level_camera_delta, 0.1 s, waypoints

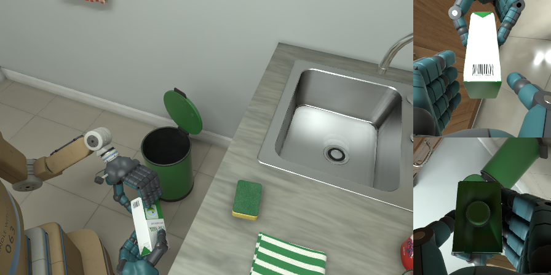R -195 1059 435, 16 24 96, -77 64 -3, 55, tips 0 -47 180, 43 34 183, 14 34 183, -14 34 183, -43 34 183. L -236 1005 558, 54 61 -58, -77 64 -4, 86, tips 0 58 181, 43 -54 183, 14 -54 183, -14 -54 183, -43 -54 183. Camera 1550, 0 76 65, 100 0 0

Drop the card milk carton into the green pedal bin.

R500499500500500500486t500510499i500495499m500495499r500495499l500494498 L518520477500500500487t500494500i500508500m500508500r500508500l500508500
